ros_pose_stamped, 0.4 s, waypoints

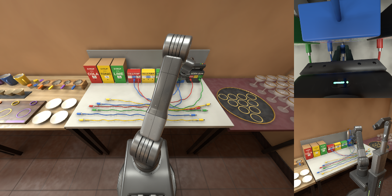R 677 -306 52, 41 1 -91, 2 -100 0, 14. Base. Head 0 46. Camera -88 -2 600, 70 0 -72, 0 -100 0
pose: {position: {x: 0.6773, y: -0.3063, z: 0.0524}, orientation: {x: -0.978, y: -0.008, z: -0.210, w: 0.002}}
gripper: {position: 0.0140}
base: {forward: 0.0000, left: 0.0000, turn_left: 0.000}
head: {pan: -0.003, tilt: 0.799}

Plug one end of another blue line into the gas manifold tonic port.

pose: {position: {x: 0.6922, y: -0.3059, z: 0.0513}, orientation: {x: -0.975, y: -0.008, z: -0.222, w: 0.002}}
gripper: {position: 0.0002}
base: {forward: 0.0003, left: -0.0001, turn_left: 0.000}
